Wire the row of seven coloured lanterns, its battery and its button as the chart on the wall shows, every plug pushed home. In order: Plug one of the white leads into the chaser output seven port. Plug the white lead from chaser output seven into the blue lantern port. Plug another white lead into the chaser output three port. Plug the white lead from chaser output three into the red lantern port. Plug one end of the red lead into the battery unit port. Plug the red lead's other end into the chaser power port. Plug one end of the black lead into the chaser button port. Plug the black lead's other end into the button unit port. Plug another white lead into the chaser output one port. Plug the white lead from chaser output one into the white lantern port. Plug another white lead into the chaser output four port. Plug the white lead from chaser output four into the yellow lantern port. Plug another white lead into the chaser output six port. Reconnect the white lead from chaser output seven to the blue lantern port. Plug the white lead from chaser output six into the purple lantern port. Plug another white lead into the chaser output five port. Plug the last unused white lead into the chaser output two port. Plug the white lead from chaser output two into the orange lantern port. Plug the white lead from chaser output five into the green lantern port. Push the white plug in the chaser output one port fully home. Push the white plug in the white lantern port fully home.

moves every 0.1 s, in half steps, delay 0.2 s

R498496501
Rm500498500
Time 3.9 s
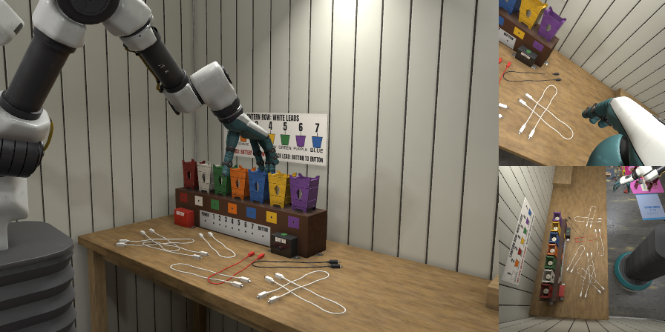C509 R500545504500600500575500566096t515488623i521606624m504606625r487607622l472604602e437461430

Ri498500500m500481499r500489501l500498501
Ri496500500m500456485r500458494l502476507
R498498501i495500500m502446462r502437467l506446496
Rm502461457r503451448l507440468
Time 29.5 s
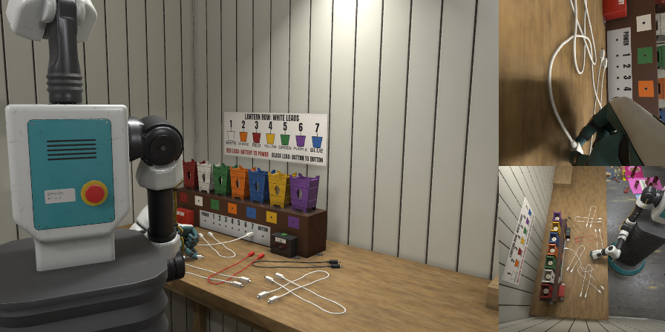C509 R455636611564577496507499600000t515537624i516559626m507544568r490540559l479539553e448607514

R499500496t502514495i503483493m500500497
R501490496t503521492i505476490l500501499
R504474499t503522491i505476489m500501498r500501499l500501499
R511448512500494500500t502519492i504479491
R520428525499488502500t501513496i502486495m500501498r499501499l500501499
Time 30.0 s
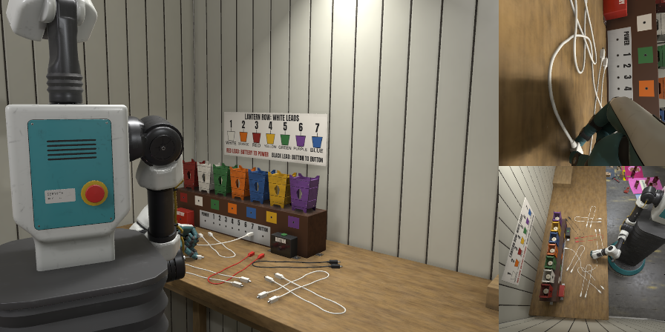C509 R455635611564577496507500600000t515537624i516558626m507544564r490541557l479540552e448607515

R531424536499478504500t501510497i502489496r499501499
R543434546498468506500l500501500
R557464554498456506500t502512496i502487496
R569492558498448506500t502515495i502485495r500501500
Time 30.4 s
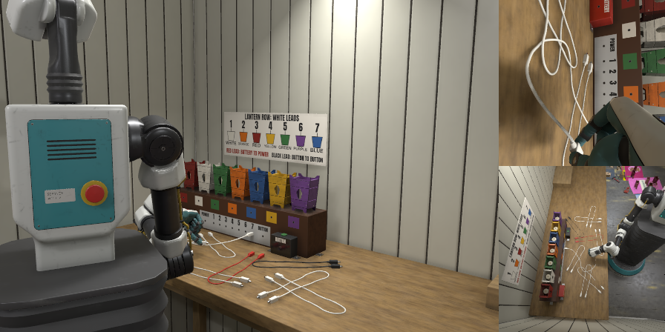C509 R461621618562578503494500600001t515536624i516558626m507545562r490542556l478541551e459604521

R573500557499446504500t502517494i503483493
R574492553500444500500t503519493i504480492
R572472546502446499500t503522492i504478491
R571454544507448498500t503524490i503477489
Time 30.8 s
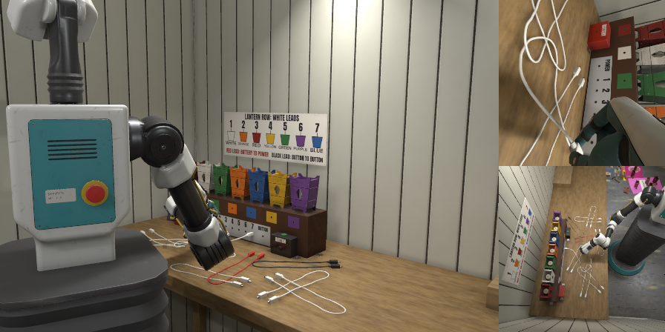C509 R476619632555580525457502590000t515536624i516557626m507545562r490543556l478542551e487594525

R559450540507458498500i501476488
R550456537507470498500t505523491
R537472530504484499500i504477489
R523488521t505520492i504480491
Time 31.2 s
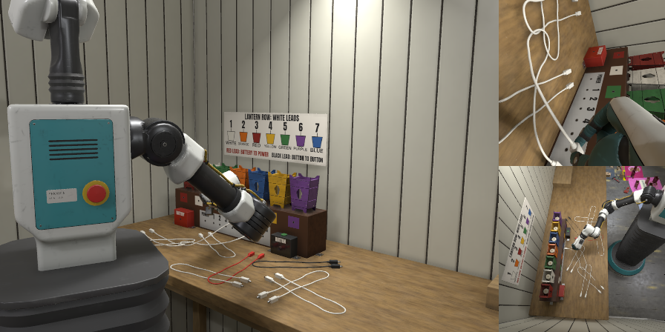C509 R490611642545577545429500570000t514537624i516557626m507545562r490543556l478542551e507575528

R513496514t504513495i502487495r500500499
R510498509t503511496i499489496
Rt503510497
R500496500i501489496
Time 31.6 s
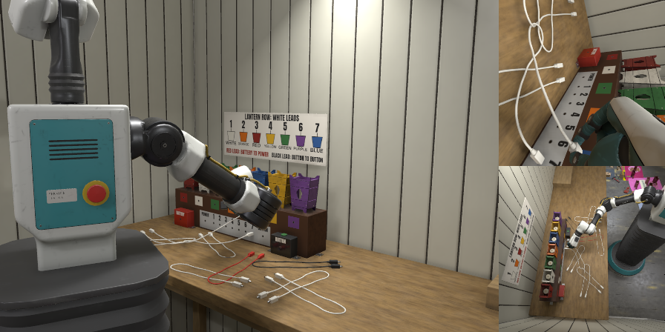C509 R495609647543577548426499567000t515536624i518558626m507545562r490543556l478542551e507574531

hold
hold
R503496503500494500500
R506494508498488499500
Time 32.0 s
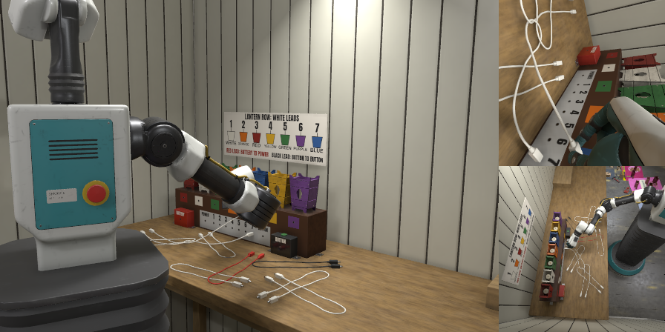C509 R495609648543577548426499567001t517536624i516558626m507545562r490543556l478542551e506574531

R508492509t500512496
R507494506
R505496506
R505496506
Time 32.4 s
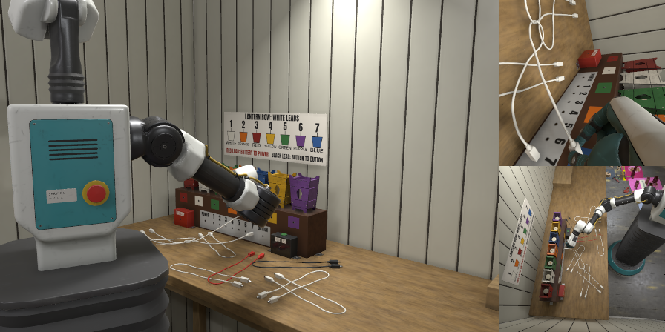C509 R497608650540577549422500563001t516536624i516558626m507545562r490543556l478542551e506572533

R503496503
R505498504
R507498504
R507496504t500514496i502485495
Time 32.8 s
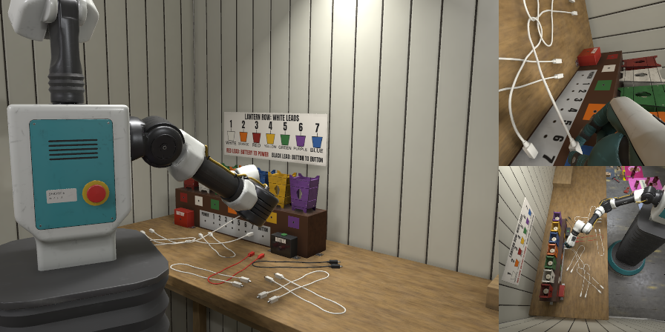C509 R498608651540577549422500563000t516536624i516558626m507545562r490543556l478542551e505573534

Rt500516494i502483493
Rt500518493i503480492
Rt500520492i504478491
Rt500523490i504476489
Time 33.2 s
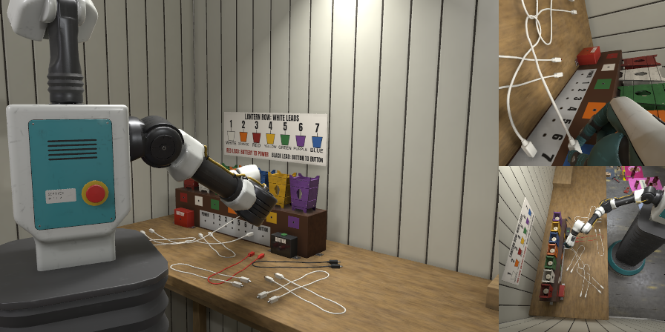C509 R498608652540577549422500563000t517537624i516558626m507545562r490543556l478542551e505572534

R504498501t500524490i504474488
R506498502
R510496503t500523490
R513496506
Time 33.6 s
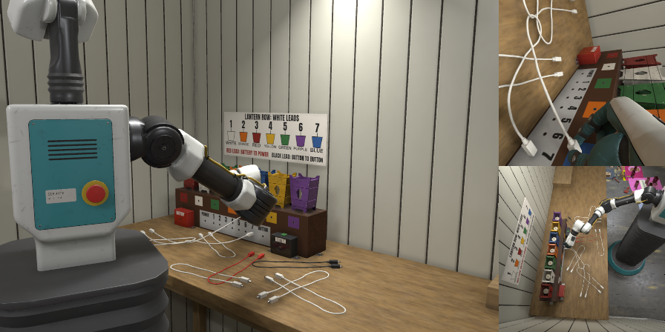C509 R499608652540577549422500563000t517537624i519558626m507545562r490543556l478542551e505572535

R512498508
R514498508
R516498509501500498500
hold
